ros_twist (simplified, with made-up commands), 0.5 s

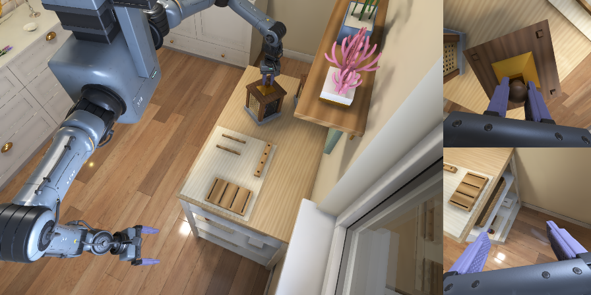R 212 -456 1062, 58 24 -77, 37 -93 -1, 94. L 491 463 1045, 0 0 -100, -97 -24 0, 28. Base. Camera 507 -608 2045, -13 52 -84, 97 23 -2

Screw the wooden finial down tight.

right_twist: {linear: {x: 0.000, y: 0.000, z: 0.000}, angular: {x: 0.00, y: 0.00, z: 0.00}}
right_gripper: {position: 0.094}
left_twist: {linear: {x: 0.000, y: 0.000, z: 0.000}, angular: {x: 0.00, y: 0.00, z: -0.26}}
left_gripper: {position: 0.043}
cmd_vel: {linear: {x: 0.000, y: 0.000}, angular: {z: 0.000}}
